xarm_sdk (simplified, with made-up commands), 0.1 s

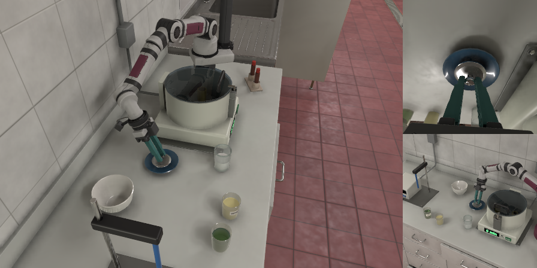R 454 -279 924, 19 34 -92, -87 50 0, 19. Camera 1198 -337 1679, -72 20 -66, 25 97 1
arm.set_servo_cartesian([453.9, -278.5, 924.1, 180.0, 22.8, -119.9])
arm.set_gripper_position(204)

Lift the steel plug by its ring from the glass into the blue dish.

arm.set_servo_cartesian([453.6, -278.9, 914.9, 180.1, 22.8, -120.0])
arm.set_gripper_position(0)
